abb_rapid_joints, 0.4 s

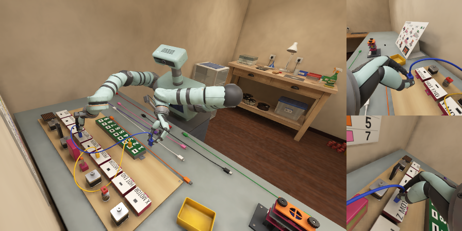R joints 132 18 -116 38 -122 117 -83, 727 -83 77, 31 0 -95, 0 -100 0, 0, tips 13 34 104, 14 46 105, 5 37 59. L joints 148 75 -112 125 -155 124 -46, 579 267 155, 71 0 -71, 0 -100 0, 5, tips 18 -25 105, 16 -48 105, 6 -38 53. Torso joints 85. Base. Camera 911 609 565, -68 -53 -51, -66 74 12
T_ROB_R: MoveAbsJ [132.4,17.8,-116.0,38.3,-121.8,116.6,-83.0], vmax, fine, tool0;
T_ROB_R: g_MoveTo 0.0;
T_ROB_R: Set_thumb [13.3,33.8,104.0];
T_ROB_R: Set_index [14.0,46.4,105.1];
T_ROB_R: Set_middle [5.3,36.5,58.6];
T_ROB_L: MoveAbsJ [148.5,75.3,-112.3,125.2,-154.7,123.9,-45.7], vmax, fine, tool0;
T_ROB_L: g_MoveTo 5.0;
T_ROB_L: Set_thumb [17.7,-25.5,104.7];
T_ROB_L: Set_index [16.0,-48.4,105.3];
T_ROB_L: Set_middle [5.6,-37.8,53.1];
Set_torso [85.5];
Set_base [0.0,0.0,0.0];

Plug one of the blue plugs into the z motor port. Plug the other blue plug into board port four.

T_ROB_R: MoveAbsJ [132.5,17.9,-116.0,38.6,-121.8,116.6,-82.8], vmax, fine, tool0;
T_ROB_R: g_MoveTo 17.4;
T_ROB_R: Set_thumb [13.3,18.5,104.0];
T_ROB_R: Set_index [12.9,60.1,105.0];
T_ROB_R: Set_middle [5.2,36.0,61.2];
T_ROB_L: g_MoveTo 0.0;
T_ROB_L: Set_thumb [18.5,-41.2,99.9];
T_ROB_L: Set_index [16.4,-33.9,99.2];
T_ROB_L: Set_middle [5.6,-37.9,53.0];
Set_base [0.2,0.0,0.0];
